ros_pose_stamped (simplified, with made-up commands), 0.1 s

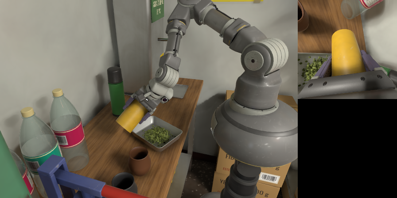R 481 105 150, 62 8 -78, 79 -7 61, 80. Camera 147 786 639, 32 -81 -49, -94 -34 -4
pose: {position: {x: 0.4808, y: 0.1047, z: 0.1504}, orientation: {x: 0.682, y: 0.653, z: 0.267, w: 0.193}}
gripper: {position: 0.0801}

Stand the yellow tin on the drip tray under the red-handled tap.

pose: {position: {x: 0.4782, y: 0.0809, z: 0.1481}, orientation: {x: 0.656, y: 0.684, z: 0.241, w: 0.210}}
gripper: {position: 0.0717}
